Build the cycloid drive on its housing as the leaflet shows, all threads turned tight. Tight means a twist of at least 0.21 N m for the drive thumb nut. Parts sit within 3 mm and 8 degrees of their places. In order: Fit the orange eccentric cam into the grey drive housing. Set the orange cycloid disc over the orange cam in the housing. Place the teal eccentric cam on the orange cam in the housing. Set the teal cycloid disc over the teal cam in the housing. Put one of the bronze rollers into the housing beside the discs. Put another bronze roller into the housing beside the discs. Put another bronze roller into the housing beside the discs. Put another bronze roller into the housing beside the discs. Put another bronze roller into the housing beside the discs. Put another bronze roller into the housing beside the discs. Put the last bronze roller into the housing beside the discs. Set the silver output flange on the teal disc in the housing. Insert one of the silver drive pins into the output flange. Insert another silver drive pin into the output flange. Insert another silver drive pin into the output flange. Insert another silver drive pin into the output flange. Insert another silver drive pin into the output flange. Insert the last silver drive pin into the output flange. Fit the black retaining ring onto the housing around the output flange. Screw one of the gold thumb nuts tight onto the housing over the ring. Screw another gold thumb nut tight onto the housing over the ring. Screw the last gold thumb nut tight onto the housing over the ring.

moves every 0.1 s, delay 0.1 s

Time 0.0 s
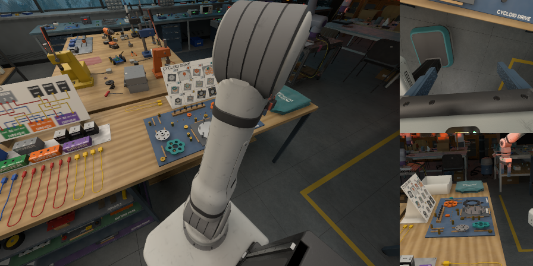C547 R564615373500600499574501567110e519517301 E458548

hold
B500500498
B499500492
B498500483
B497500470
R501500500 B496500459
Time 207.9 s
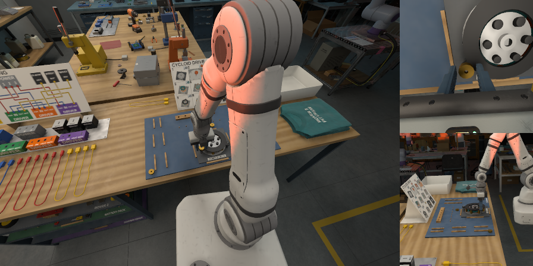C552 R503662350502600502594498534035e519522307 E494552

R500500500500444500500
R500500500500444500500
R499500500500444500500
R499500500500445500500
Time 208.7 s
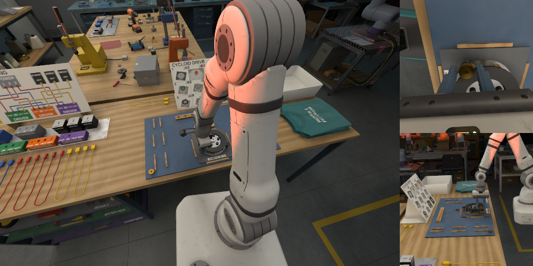C552 R502662350498600500459499591035e520522307 E494552

R500500499500445500500
R500500499500452500500
R500500500500461500500
R501500500500477500500
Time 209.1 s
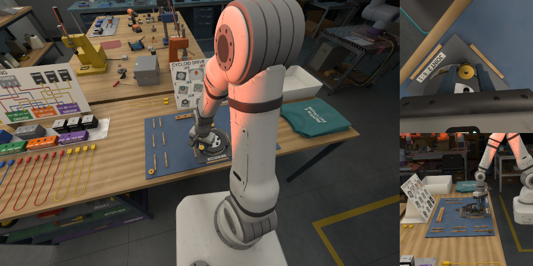C552 R502662350498600499407498536035e520522307 E494552

hold
R500500499500499500500
hold
hold
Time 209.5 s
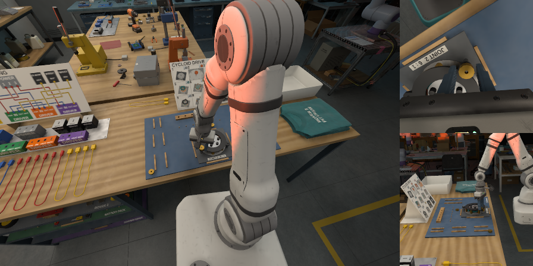C552 R502662349498600498401498516035e520522308 E494552

hold
R500500500500500500465
hold
hold
hold
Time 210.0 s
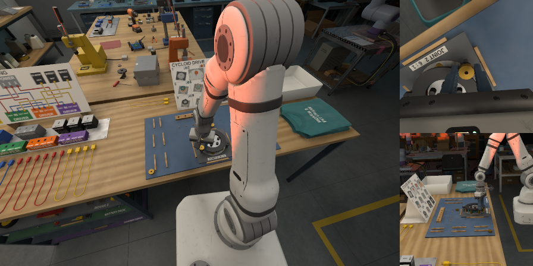C552 R502662349498600498401498516026e520522308 E494552

hold
hold
R500500501500508500500
R500500501500523500500
R500500501500538500500
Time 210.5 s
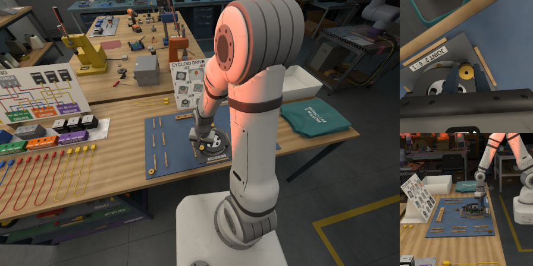C552 R502662349498600498402499520025e520522308 E494552

R500500501500549500500
R500500501500554500500
R501500501500556500500
R501500501500556500500
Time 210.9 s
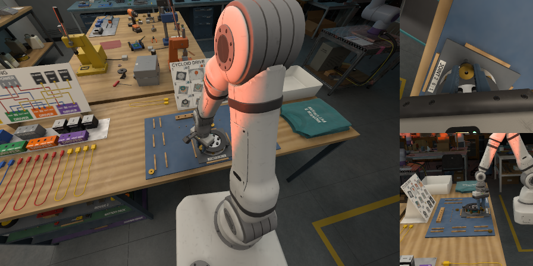C552 R502662350498600500435499576025e520522307 E494552

R501499500500556500500
R501499500500556500500
R501499500500556500500
R502499500500556500500
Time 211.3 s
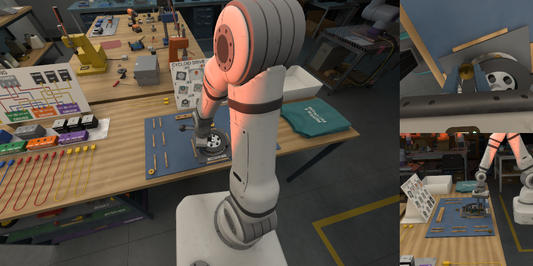C552 R502662350499600502512499599025e519521307 E494552

R502499499500556500500
R502499499500556500500
R501499499500556500500
R501499498500556500500
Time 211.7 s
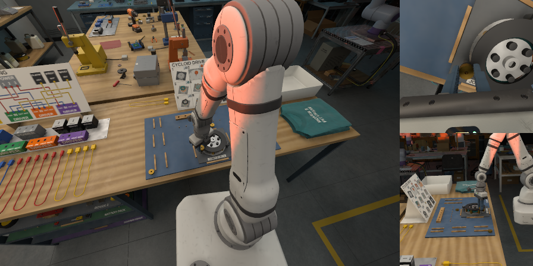C552 R502662350501600502581498559025e519521307 E494552

R501499498500556500500
R501499498500556500500
R500499498500556500500
R500499498500556500500
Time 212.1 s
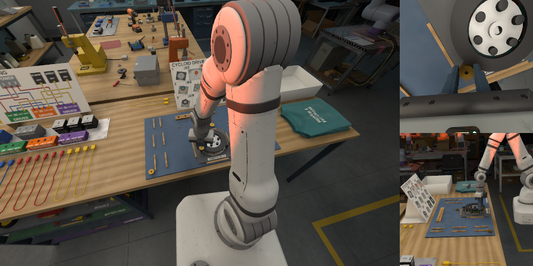C552 R503662350503600501598497481025e518522307 E494552

R500499498500556500500
R500499498500556500500
R499499498500556500500
R499499498500556500500
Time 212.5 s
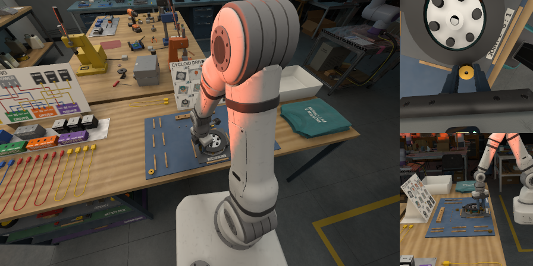C552 R503662350503600499553497415025e518522308 E494552

R499499498500556500500
R499499499500556500500
R499499499500556500500
R499499499500552501500
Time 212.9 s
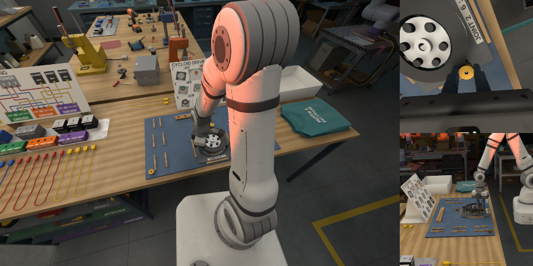C552 R503662350502600497473498404025e519522308 E494552

R499499500500545501500
R499499500500531500500
R499499500500514500500
R499499500500504500500
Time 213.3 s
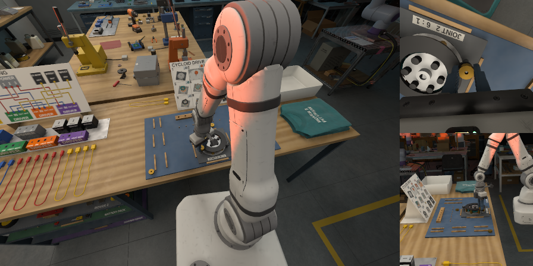C552 R503662350500600497421498439025e519522308 E494552

hold
hold
R499499500500499500510
hold
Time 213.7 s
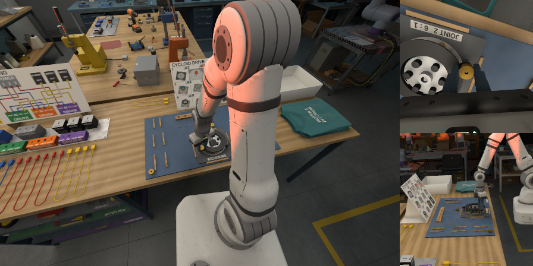C552 R503662349500600497418498442025e519522308 E494552

hold
hold
R500500500500491500500
R500500500500477500500
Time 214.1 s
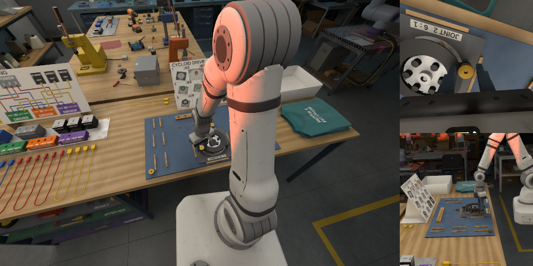C552 R502662349500600497419498442035e519522308 E494552

R500500500500462500500
R501499500500451500500
R501499500500446500500
R500500500500444500500
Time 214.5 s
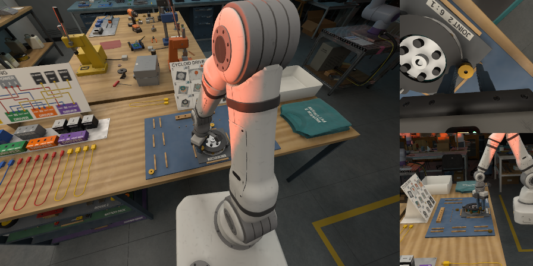C552 R503662350501600497458498409035e519522308 E494552

R500500500500444500500
R500500501500444500500
R500500501500444500500
R500500500500444500500
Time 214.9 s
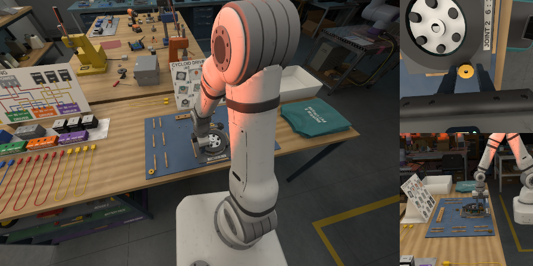C552 R503662350503600499538498408035e518522308 E494552

R500500500500444500500
R500500500500444500500
R500500500500444499500
R500500500500444499500
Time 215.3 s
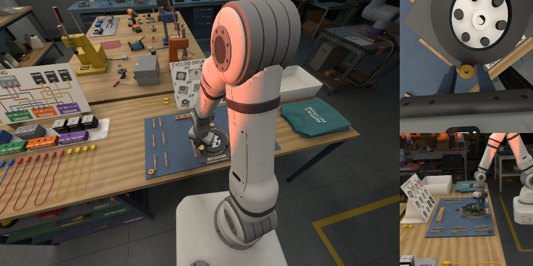C552 R503662350502600500594498466035e518522307 E494552

R500499500500444500500
R500499500500444500500
R500500500500444500500
R500500500500444500500
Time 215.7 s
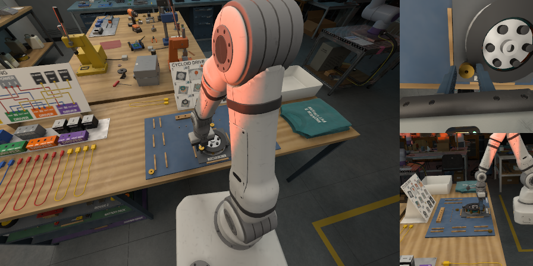C552 R502662350501600502589498546035e519521307 E494552

R500500500500444500500
R500500500500444500500
R500500500500444500500
R500499500500444500500
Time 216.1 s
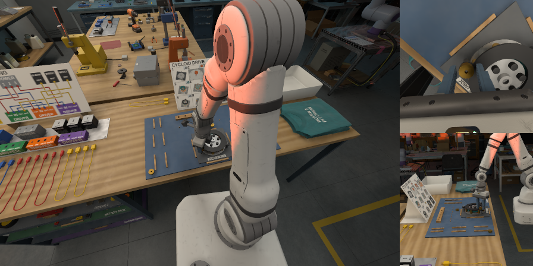C552 R502662350499600502526499596035e519521307 E494552

R499499500500448500500
R499500500501455500500
R500500499501468500500
R501500499500485500500
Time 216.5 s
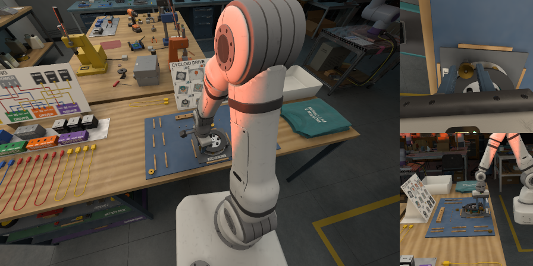C552 R502662350498600500453499588035e520522307 E494552

hold
hold
R500500500500500500465
hold
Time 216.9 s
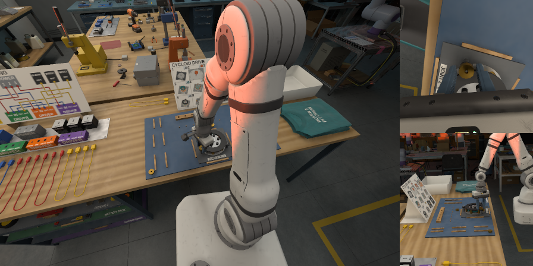C552 R502662350498600500442499581035e520521307 E494552

hold
hold
hold
hold
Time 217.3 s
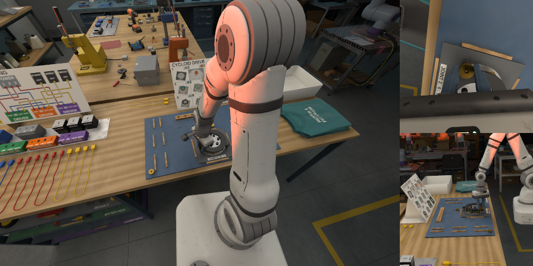C552 R502662350498600500442499581025e520522307 E494552

R500500500500503500500
R500500500500516500500
R500500500500530500500
R500500500500543500500
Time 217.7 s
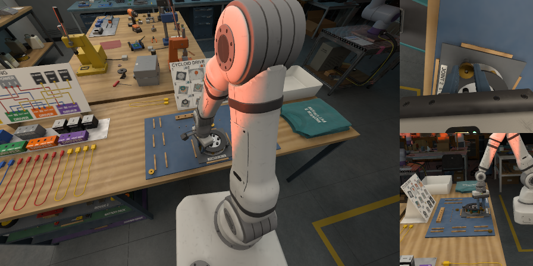C552 R502662350498600500450499586025e520522307 E494552

R500500500500552500500
R500500500500555500500
R500500500500555500500
R500500500500556500500
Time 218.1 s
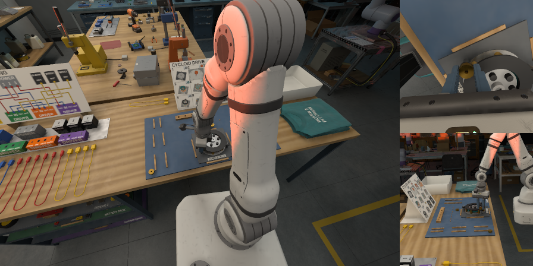C552 R502662350499600502518498598025e519521307 E494552

R500500500500556500500
R500499500500556500500
R500499500500556500500
R500499500500556500500
